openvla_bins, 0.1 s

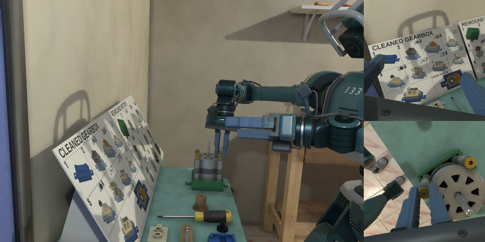R 129 102 1125, -10 99 4, -93 -11 35, 14. L 121 16 734, -93 -4 37, 35 22 91, 110. Base. Camera 453, 4 -98 -20

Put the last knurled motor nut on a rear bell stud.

128 130 128 128 128 128 18 128 128 128 128 128 128 255 128 128 128
